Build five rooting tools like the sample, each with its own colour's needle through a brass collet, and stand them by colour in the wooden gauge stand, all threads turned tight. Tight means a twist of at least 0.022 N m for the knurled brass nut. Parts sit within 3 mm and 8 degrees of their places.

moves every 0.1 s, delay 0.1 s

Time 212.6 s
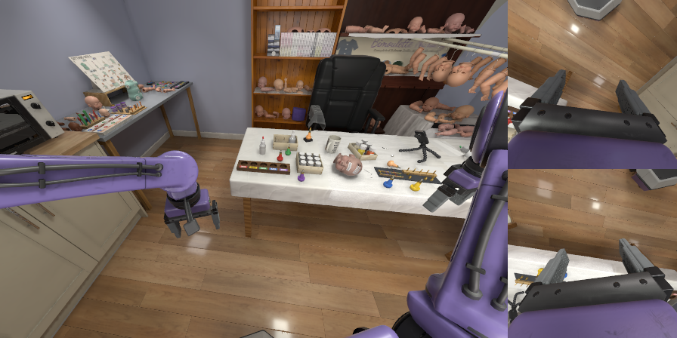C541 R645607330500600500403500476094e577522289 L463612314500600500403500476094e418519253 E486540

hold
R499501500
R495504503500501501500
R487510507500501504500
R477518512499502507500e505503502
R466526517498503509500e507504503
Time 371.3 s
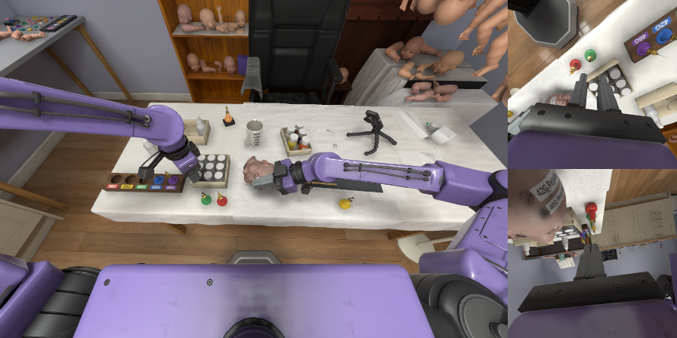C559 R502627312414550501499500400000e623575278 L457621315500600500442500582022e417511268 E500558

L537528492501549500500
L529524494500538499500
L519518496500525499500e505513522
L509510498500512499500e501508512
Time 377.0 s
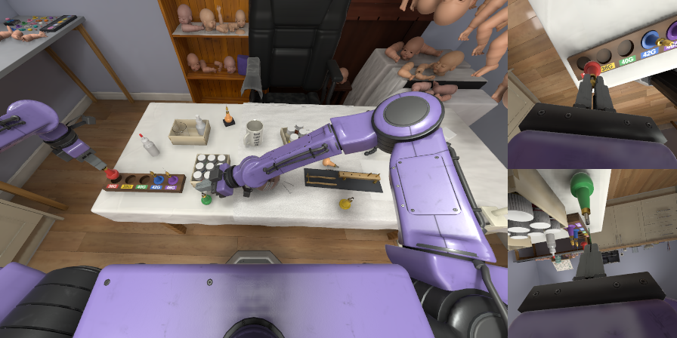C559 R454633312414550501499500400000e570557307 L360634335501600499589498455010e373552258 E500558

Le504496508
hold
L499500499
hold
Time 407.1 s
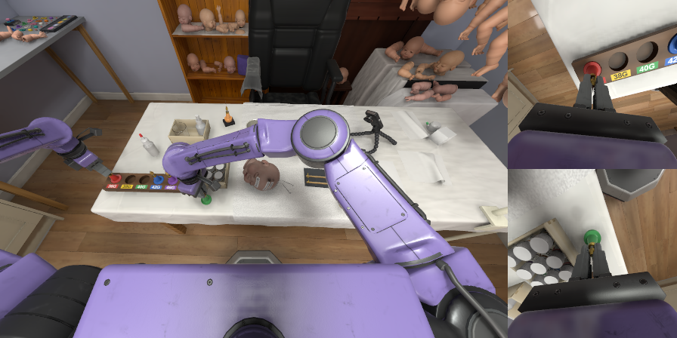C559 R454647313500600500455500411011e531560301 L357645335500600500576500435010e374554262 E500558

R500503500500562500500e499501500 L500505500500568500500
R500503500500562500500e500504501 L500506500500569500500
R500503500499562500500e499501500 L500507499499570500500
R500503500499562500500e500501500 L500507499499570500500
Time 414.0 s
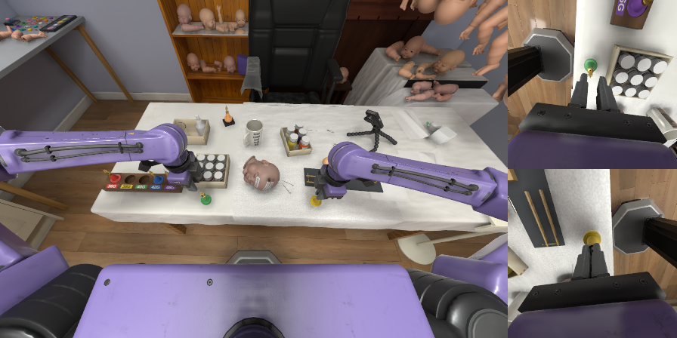C559 R553641308501600500499500400007e623567276 L453631313499600501503499600020e384547276 E500558

R425504499e445492562
R436510499e448499549
R456516500
R475517500
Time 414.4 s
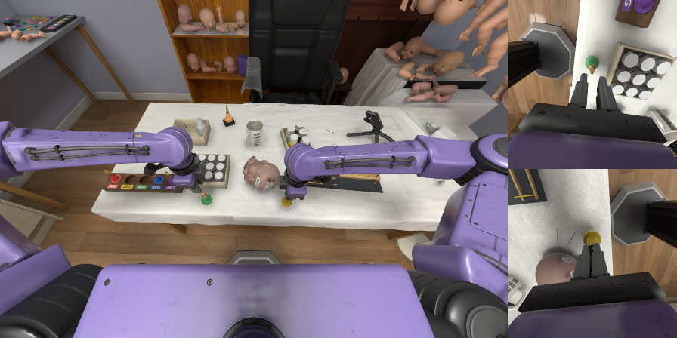C559 R528643308501600500499500400007e606566295 L454632312500600501501499600020e385547277 E500558

R490514500
R497509500
hold
R500502501
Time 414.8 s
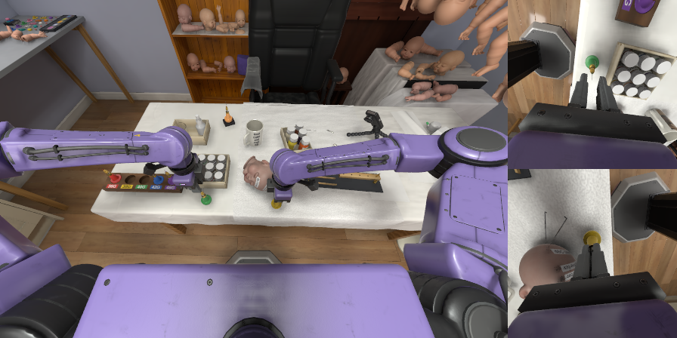C559 R523648308500600500499500400007e603568297 L454632312500600501501499600020e384547277 E500558

hold
hold
hold
R500501500500500500519 L501508500
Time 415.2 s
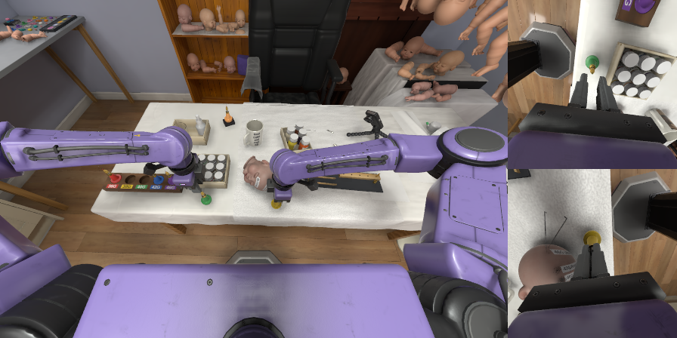C559 R523648308500600500499500400007e603568297 L454632312500600501501499600020e384547277 E500558

R500499500 L500518500
R500490500 L500529500e502513511
R502480502500503499488 L500534500
R511474509500513496500e504482495 L500530500
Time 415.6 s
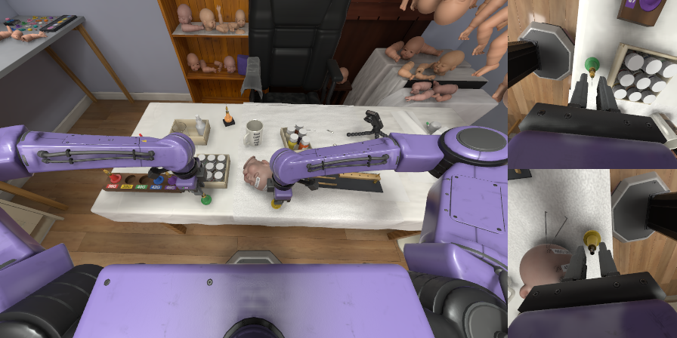C559 R524645308501600500498500400025e603566297 L454641312500600500501500600020e385551280 E500558

R522475518499525492500e504479494 L500522499
R535486529497540488500e500481496 L500512500
R544499536494552485500e496484499
R549510540490559484500e492490503
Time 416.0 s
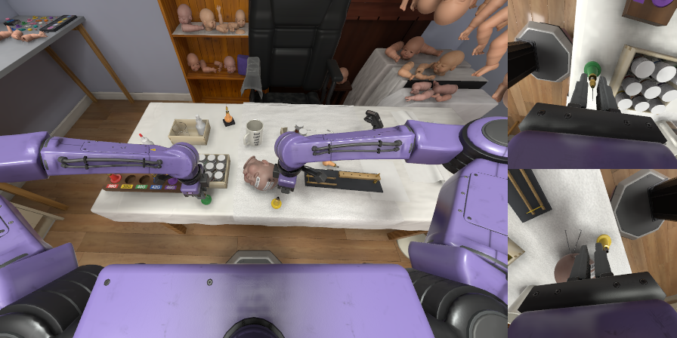C559 R534640317512599493456499410014e604559295 L454646313500600500501500600020e386553283 E500558

R550515541487561485500e491496505 L500500500500500500480
R548515540485560487500e491504507
R544516538484558490500e491511508
R539519534485553494500e491516509
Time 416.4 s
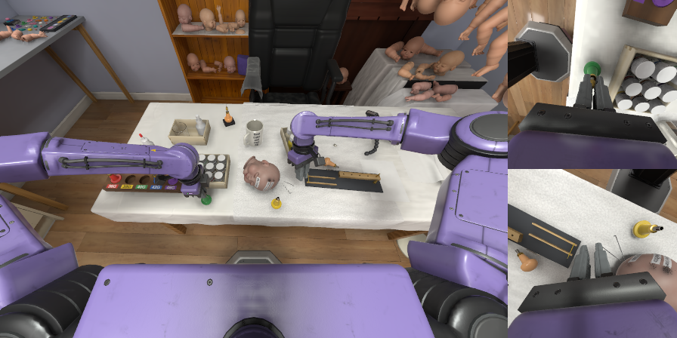C559 R551645331512593465407499464014e601560297 L454647312500600500501500600010e386553282 E500558

R532522530486546497500e491522509 L500499500
R522523521491532498500e493521507 L499492501500498500500
R512522513495518499500e495519504 L496484502500493500500
R505515505 L488472503500481499500
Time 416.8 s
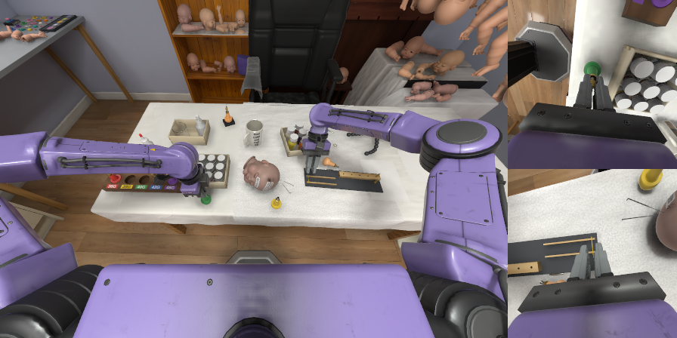C559 R560652339497587450400500507014e598566299 L454645312500600501499499600010e386553282 E500558

R501507501500502500500 L479463505500468500500
L470457509499453500500
L464457511499443500500e484489465
L461458512499437500500e484493464
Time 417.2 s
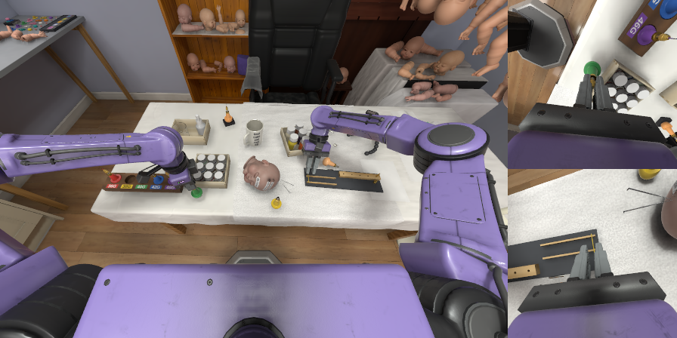C559 R561655340495586450401500511014e597569301 L445630316501600500450500586010e380547270 E500558

L460459512499435500500e487494466
L459459513499434501500e491492470
L460460513499434501500e492497474
L460466513499434501500e489512480
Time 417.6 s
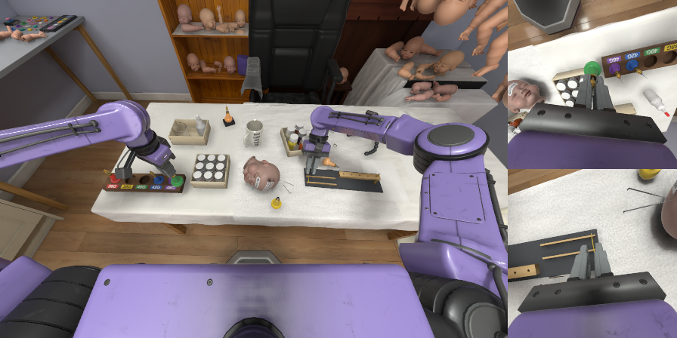C559 R561655340495586450401500511014e597569301 L431616320501600500403501524010e375546258 E500558

L460475512499434501500e487525486
L459486513500434501500e488527490
L458494513500434501500e491523492
L458498513500434501500e494516493
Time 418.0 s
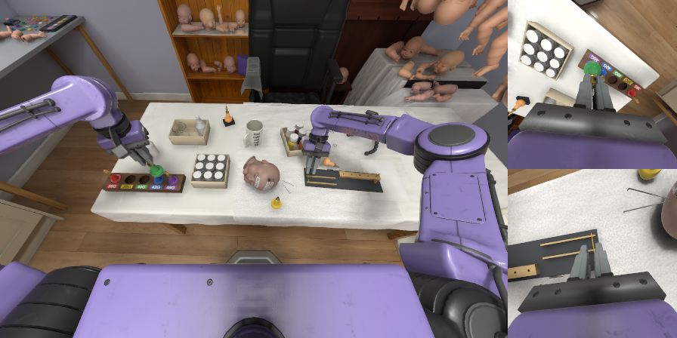C559 R561655340495587450401500511014e597569300 L416609325500600500416501446010e371555254 E500558

L459500512500435500500e495516494
L460500512500435500500e496512494
L460501512500435500500e498507497
L461504512500437501500
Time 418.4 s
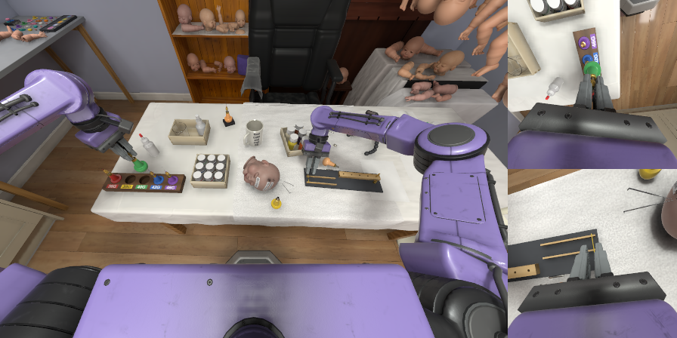C559 R561655340495587450401500511014e597569300 L402609329501600500481500402010e370559252 E500558

L463510511500441501500
L470526509500450501500
L476542508500461500500
L484557505500473500500
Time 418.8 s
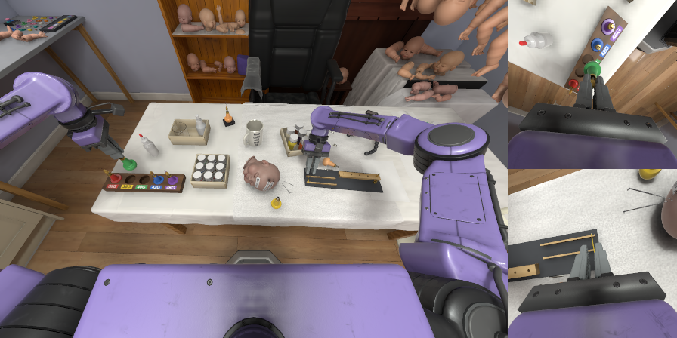C559 R561655340495587450401500511014e597569301 L390617333500600500545500411010e370560252 E500558

L489563504500482500500
L494554501500490501500
L497538500501495501500
L500520500
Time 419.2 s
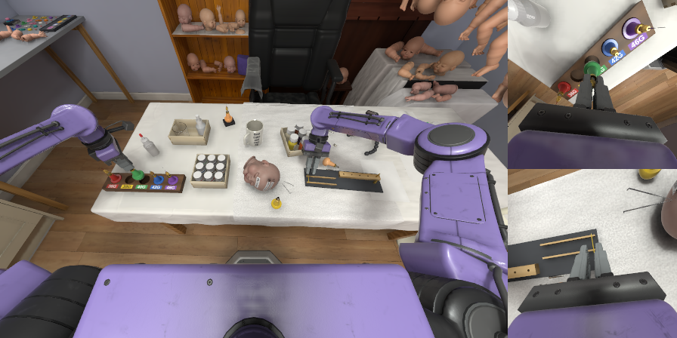C559 R561655340495587450401500511014e597569300 L387636334500600499560500420010e370561254 E500558

hold
hold
hold
hold
R500505501
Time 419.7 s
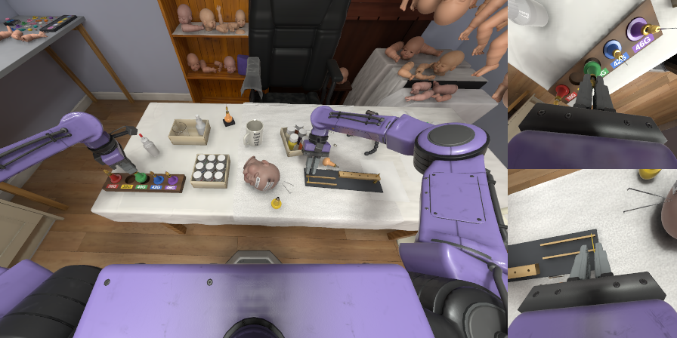C559 R561655340495587450401500511014e597569300 L387638334500600500560500420010e370562255 E500558

R500511502
R500516502 L500499500
R500517501
R500512500
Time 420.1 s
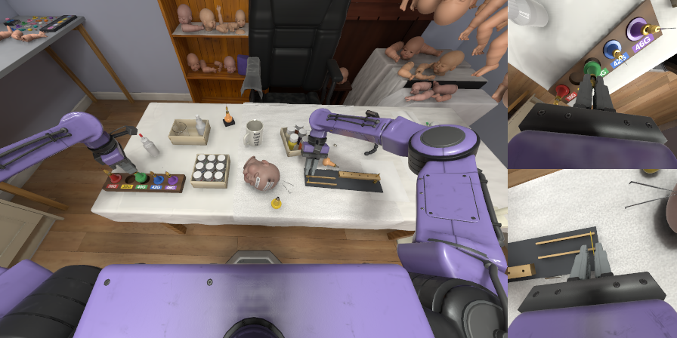C559 R561659340495586450401500511014e596571301 L387638334500600500560500420010e370562254 E500558

R500506500
hold
R500500500500500500486
hold
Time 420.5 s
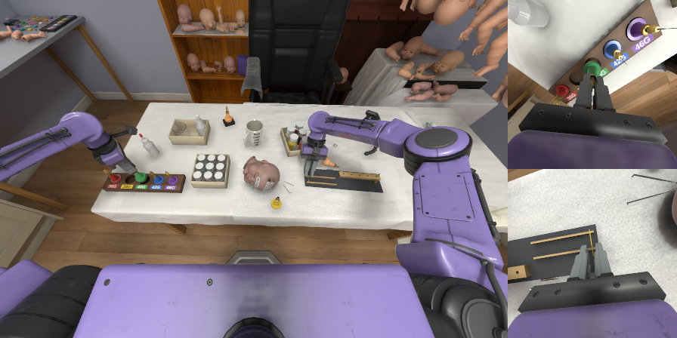C559 R561661340495586450401500511009e595572302 L387638334500600500560500420010e370562255 E500558

hold
hold
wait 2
R500499500 L501500500
R500493500501500500500 L501503501500503499500
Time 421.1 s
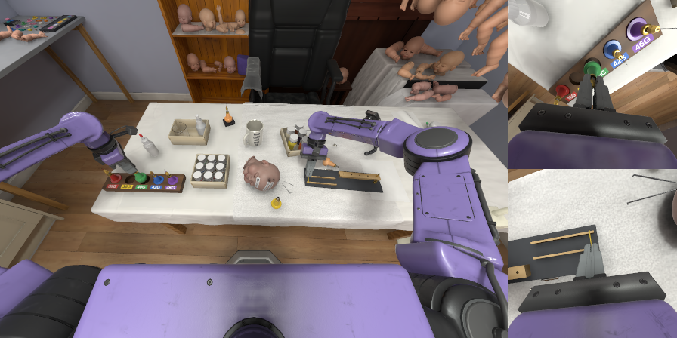C559 R561661340495586450401500511000e595572302 L387638334500600500560500420010e370562255 E500558

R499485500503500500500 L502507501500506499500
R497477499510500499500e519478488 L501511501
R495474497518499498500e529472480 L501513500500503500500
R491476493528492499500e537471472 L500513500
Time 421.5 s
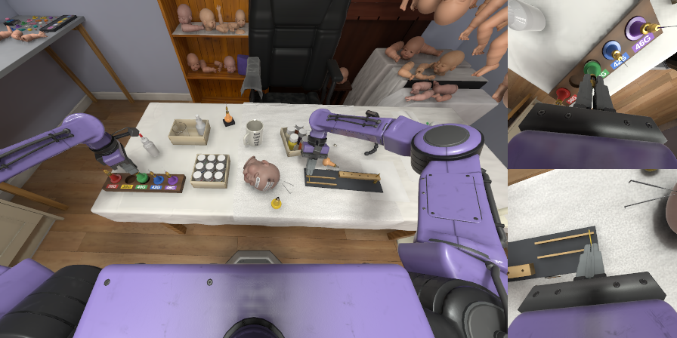C559 R560656340496590456401500511001e601566298 L388641334501600500556500417010e370561256 E500558

R487480490533483500500e536474469 L500511499500504501500
R480482484530469503500e530482472 L500507500500523500500
R475482478523456504500e524492477 L500504500500546500500
R472481472513445504500e515497485 L500503500501562500500
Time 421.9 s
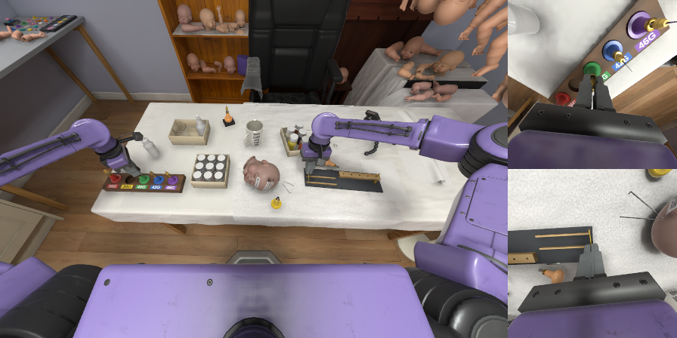C559 R556649337501599488400500492001e610559290 L388644334500600500548500412010e371562257 E500558

R471480469505439503500e508498492 L500503499500567500500
R471479468502438503500e506499494 L500504499500568500500
R471480468503439505500e507502493 L500505500500568500500
R471482471506445513500e517512484 L500505499500568499500
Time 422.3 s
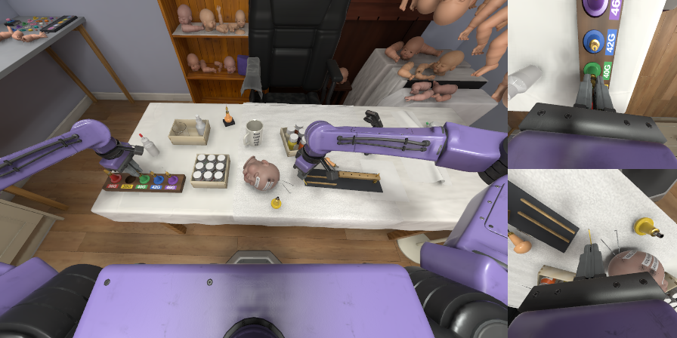C559 R544641325498600501437500422000e615558285 L388645335500600500462500408010e370564257 E500558

R471483474508452523500 L500505499500569500500
R471485478508464534500 L499505499500569500500
R472485480507474542500 L500505499500569500500
R473484481504485547500 L500505499499568500500
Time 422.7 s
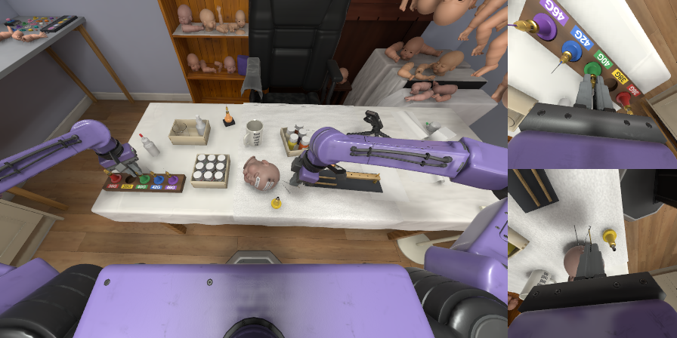C559 R534635316468595502489499401000e625567273 L387645335500600501405500468010e369566256 E500558

R475484483502493548500 L499505500499568500500e499505499
R479491486501498543500 L499505500499568500500
R484499490500501535500 L499505500500568500500
R489508494500502523500 L499505500500569500500
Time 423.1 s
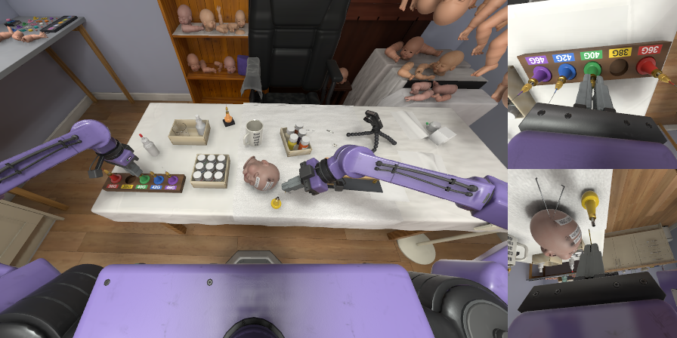C559 R525630309423564500500500400000e632576259 L387645335500600500413500549010e369567256 E500558

R494512498500502513500 L499505500500569500500
L499505500499569500500
R499505501 L499505500499568500500
L499505500500568500500
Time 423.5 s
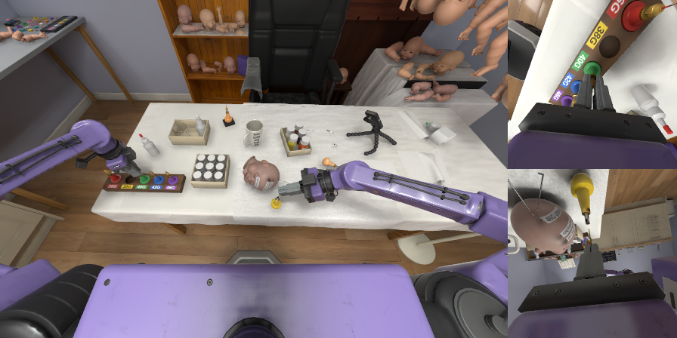C559 R523633308414550501498500400000e632578258 L387645335500600500470500595010e369568256 E500558

L499505500500568500500
L499505500500569500500
L500505500500565500500
L500505500500545500500
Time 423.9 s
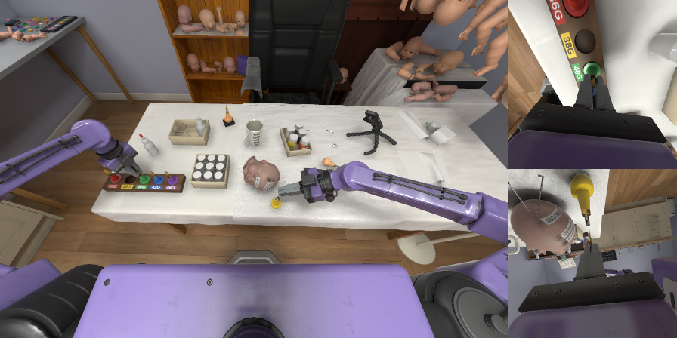C559 R523634308414550501498500400000e632578258 L387645335500600500560500580010e369568256 E500558

L500505499500522500500
hold
hold
L499505500
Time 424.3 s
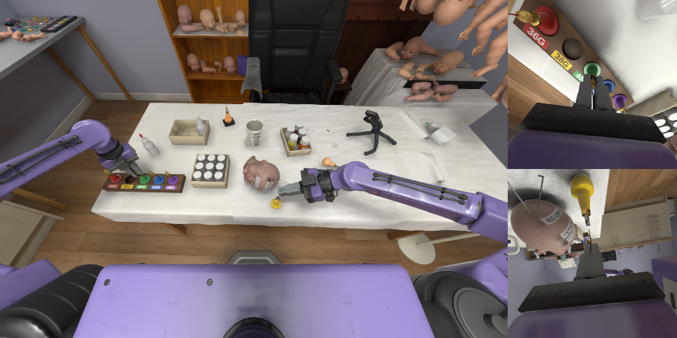C559 R523634308414550501498500400000e632578258 L387645335500600501581500559010e369568256 E500558

hold
hold
hold
R498500501
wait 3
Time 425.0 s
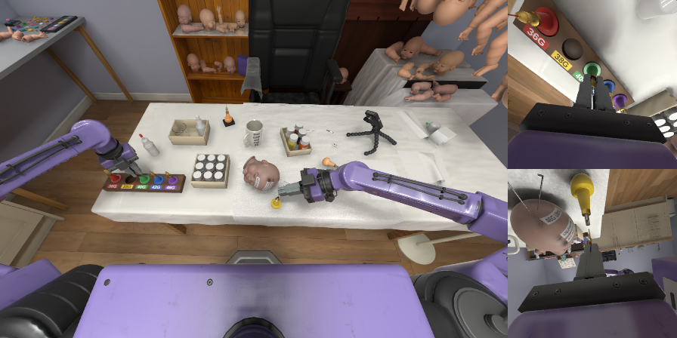C559 R523633308414550501498500400000e632578258 L387645335500600501581500559010e369568256 E500558

R500502501500499500500 L500505500499523500500e499504499
R500504501 L500505500499547500500
R500507501 L500505500500564500500
R500509501 L499505500500567499500
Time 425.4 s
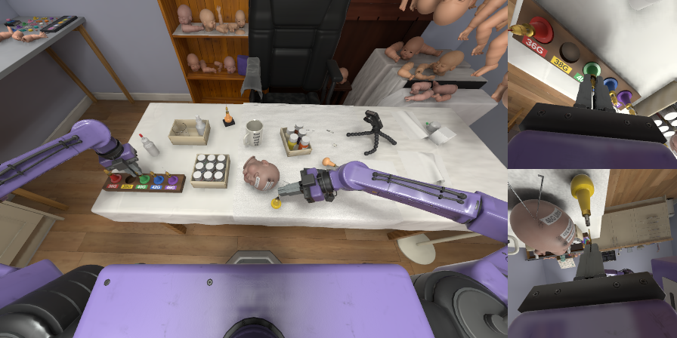C559 R523634308414550501499500400000e632578258 L387645335500600500593500538010e369569256 E500558

R499513501 L500505499500568499500
R499517501 L500505499500564500500
R499518501 L500505500500545500500
R500515501
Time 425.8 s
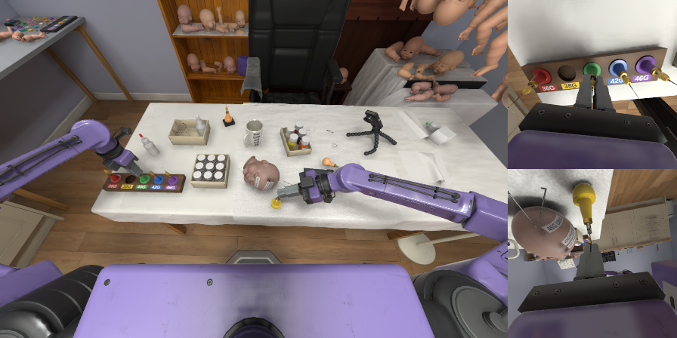C559 R523639308414550501499500400000e631580260 L387645335500600501587500450010e369569256 E500558

R500510500 L499505500499507500500
R499504500500500500514 L499504499499497500510
L499502499500476500508
R500500501 L499500499500452500500
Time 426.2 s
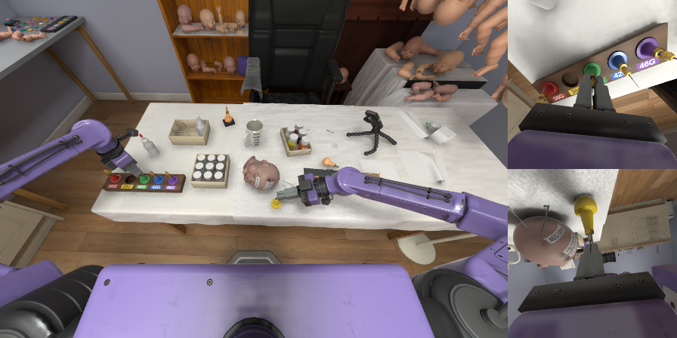C559 R523642308413550501499500400015e631580261 L387645335500600500582500443019e369569256 E500558

R507499501 L500496500500437500500
R516498501500500499500 L501497499500432500500
R531498503500500497500 L501499499500432500500
R545498507500500493500 L500500500500432500500
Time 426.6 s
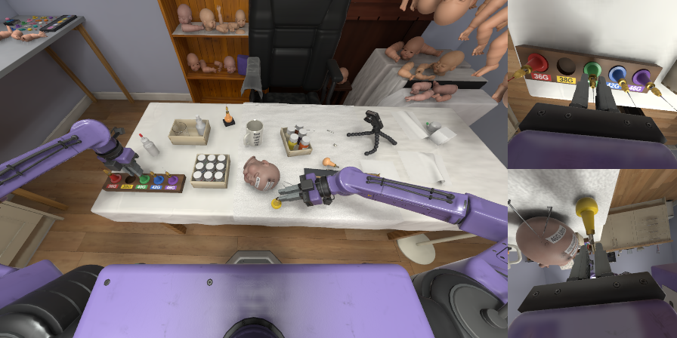C559 R526642308414551501499500400015e632579257 L388645334500600500599500514018e369568255 E500558

R560500512500500488500 L500500500500432500500e500501501
R571501517500500483500 L500500500500431500500
R577503521500500479500 L500500500500431500500
R580504524499500476500 L500500500500432500500
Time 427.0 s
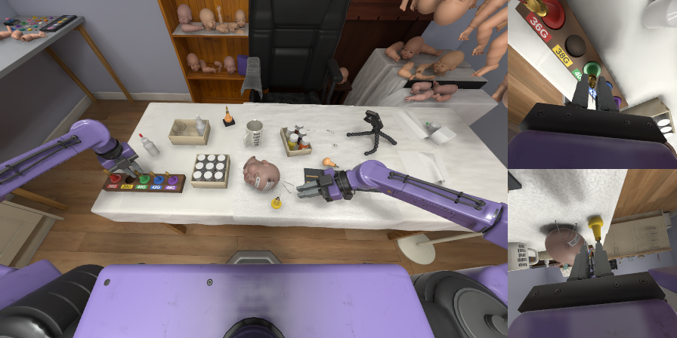C559 R548642313422563501499500400015e635576247 L388645334500600500555500583018e369568255 E500558

R581504525499500475500 L500500500499432500500
R581504525499500474500 L500500500499432500500
R582504525500500474500 L500500500499432500500
R582503526500500473500 L500500500500432500500e500500500
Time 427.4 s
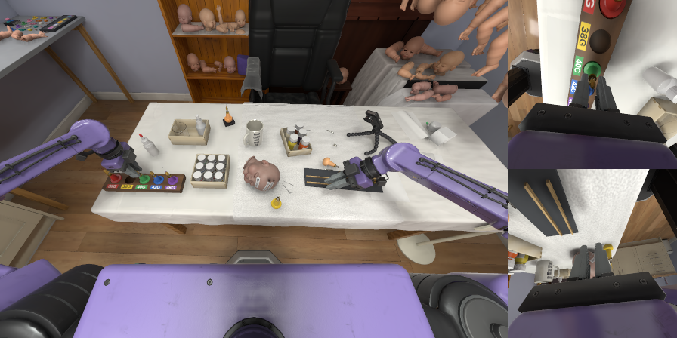C559 R577643321445583500499500400015e635575245 L388645334500600500474500597018e369567255 E500558

R582503526500500473500 L500500500500432500500
R581503526500500474500 L500500500500431500500
R580504525500500475500 L500500500500431500500
R576506523500500476500 L500500500499432500500
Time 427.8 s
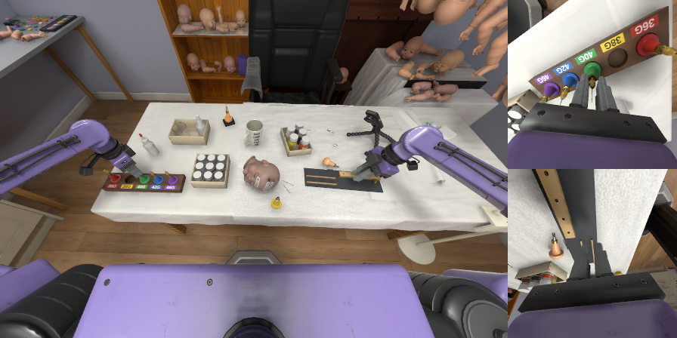C559 R606644330473596500499500400015e634574250 L388645334500600500411500545018e369566255 E500558

R565509520500500479500e496502517 L500500500499432500500e500497502
R551512516500500483500 L500500500499432500500
R533514510500500488500 L500500500500432500500
R518513506 L500500500500432500500
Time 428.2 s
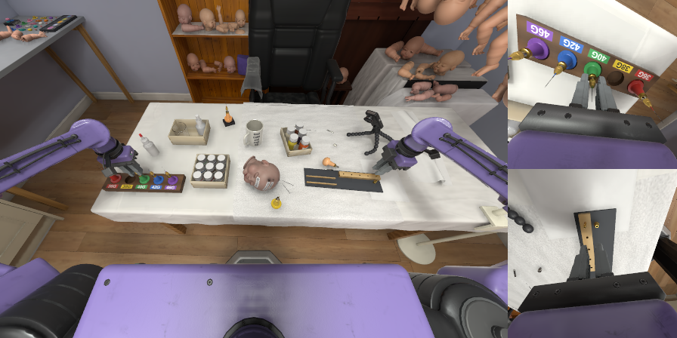C559 R628647336495600500499500400015e633575255 L387645334500600500407500463018e370565256 E500558

R507509503 L500499500500431500500e500499500
L500500499500431500500
R501502500500500499500 L500500499500432500500
L500500500500436500500
